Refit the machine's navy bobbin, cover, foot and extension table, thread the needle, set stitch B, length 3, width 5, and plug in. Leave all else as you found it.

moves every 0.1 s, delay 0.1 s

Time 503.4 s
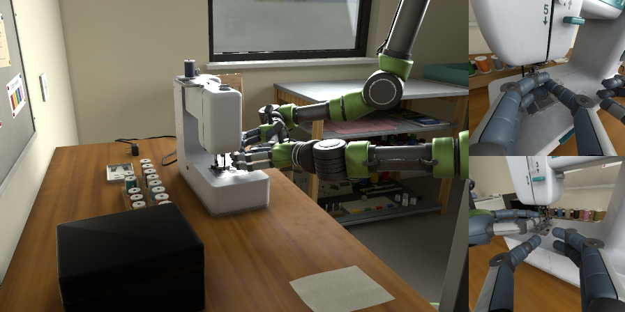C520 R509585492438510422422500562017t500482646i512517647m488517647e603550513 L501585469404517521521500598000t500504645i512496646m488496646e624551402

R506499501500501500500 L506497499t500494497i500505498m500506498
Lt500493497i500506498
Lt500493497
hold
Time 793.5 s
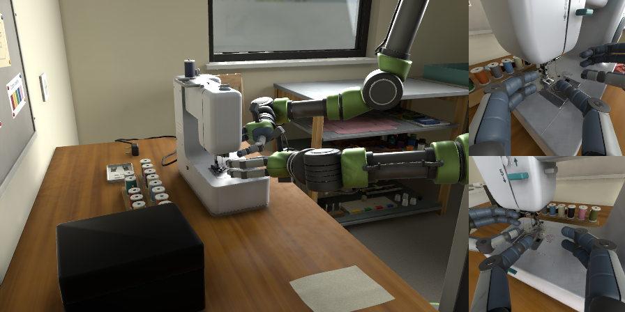C520 R498585486434523429427499568045t500469645i512531647m488531647e601550511 L500586461411519543545511589030t500524645i512477647m488477646e622550400

R511500513498501502500t500508500i500489500m500491500 L505500509503494499500i500503500m500503500
R511500512t500511501i500489501m500489501 L501499510504493500500m500501500
R511500512498501502500t500511500i500488500m500488500 L497498512505492500500t500495499i500504499m500504499
R510499513t500502500i500499500m500499500 L494498514506490500500t500500501i500501500m500501500
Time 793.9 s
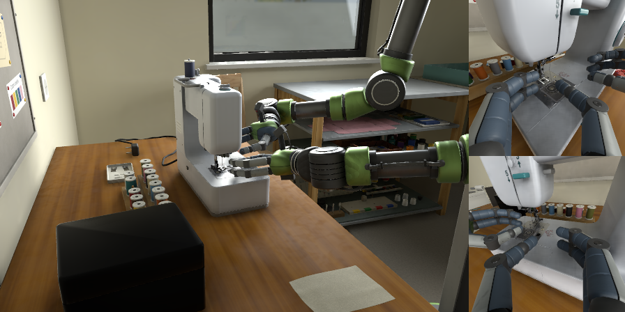C520 R501585490433520429427500569026t500478646i512521647m488522647e603550511 L501587464409519536538508592025t500522645i512480646m488479646e624551400

R510499512498501502500t500504499i500496499m500496499 L493499514506490500500t500497499i500503499m500503499
R508499509t500503500i500496500m500496500 L493499513505492499500t500499501i500502501m500502501
Rt500504500m500495500 L494500512t500498500i500501500m500501500
Rt500499500i500500501m500499500 L495499512t500496499i500503499m500503499
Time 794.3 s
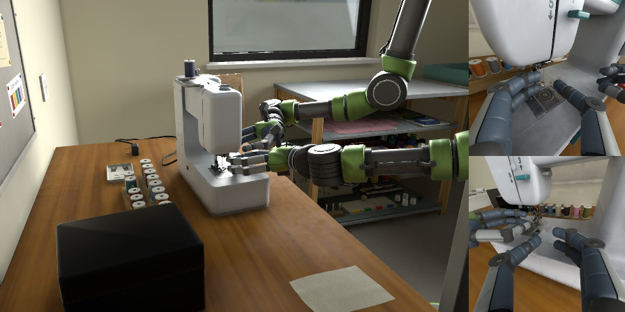C520 R504585494432518429428500570016t500483645i512516647m488517647e605550511 L499586468406517528529502596020t500519645i512482646m488482646e622550402

Rt500504499i500497499m500497499 L496499511t500496500i500504500m500504500
Rt500502500i500498500m500498500 L499499509
Rt500502499i500497499m500498499 L502499506t500497501i500503501m500503501
Rt500504499i500495499m500496499 L505498503501500500500t500497500i500504500m500504500
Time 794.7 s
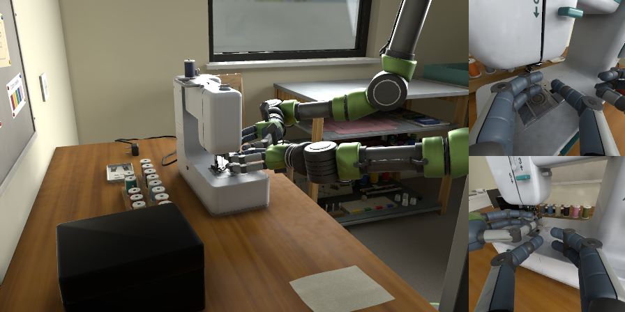C520 R504585494431518429428500570011t500486645i512514646m488514646e605550511 L497586472405517527528501596012t500515645i512486646m488485646e620550404

Rt500501500i500499500m500499500 L507498500502500500500t500499500i500501500m500501500
Rt500503499i500498499m500498499 L508498498t500495498i500504499m500504499
Rt500498501i500502501m500501501 L508498497t500496500i500505500m500504500
hold
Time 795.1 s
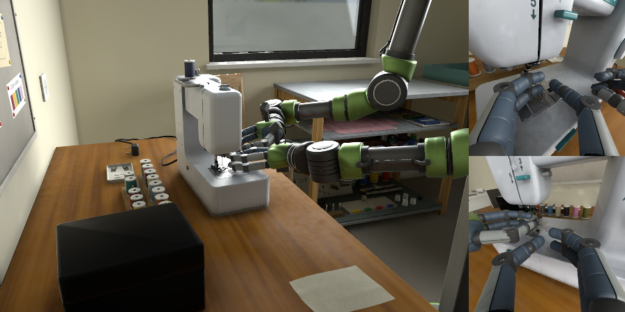C520 R504585494431518429428500570007t500488644i512511646m488512646e605550511 L499586472405517527528500596007t500512645i512488646m488488646e621550404

Lt500498501i500504500m500504500
Lt500496500i500504500m500504500
Lt500496500m500504500
Lt500498500i500501500m500501500
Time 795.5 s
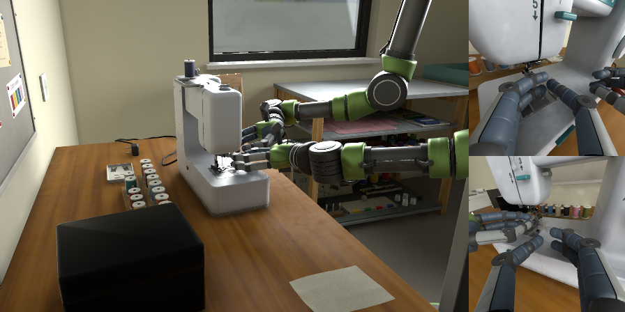C520 R504585494431518429428500570010t500486645i512513647m488513647e605550511 L500586472405517528528500596000t500507645i512494646m488493646e622550403

Lt500495498i500504498m500504498
Lt500492496i500507497m500506497
hold
Lt500499500i500502500m500501500
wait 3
R498500497 L502498498500501500500t500498499
R495500495 L504497496i500502499
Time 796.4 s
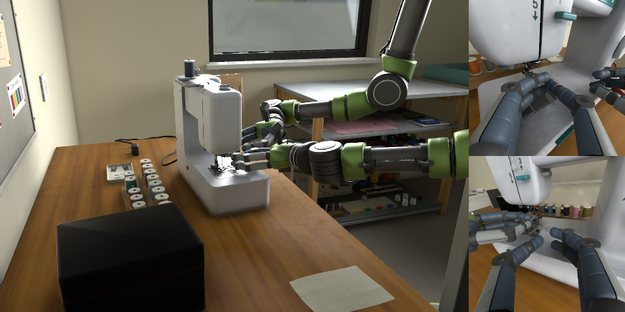C520 R504585494431518429428500570010t500486645i512513647m488513647e605550511 L500586472405517528528500596000t500505645i512496647m488495646e622550403

R493500492 L505496495500502500500
R492499492501500499500 L506496494500502500500
R492499491 L506496494500503500500
R492499491 L506496494
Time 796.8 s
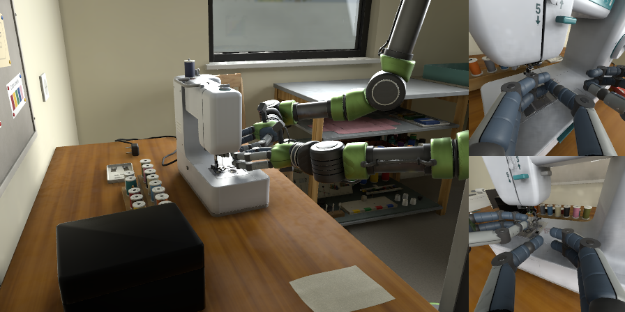C520 R502585492431518429428500570010t500486645i512513647m488513647e604550512 L501585471406517529529500596000t500505645i512496646m488495646e623550402

R492500491 L506495494500503500500
R492500491 L506495494
R493500492 L505495494500503500500
R493499492 L505496495
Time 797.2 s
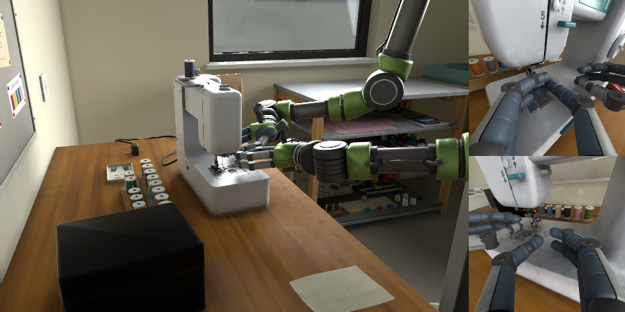C520 R499585490432519429428500570010t500486645i512513647m488513647e602550512 L502584469407517532532500595000t500505645i512496646m488495646e625551401

R492499492 L504497496
R492499492501500500500
R495500494
hold
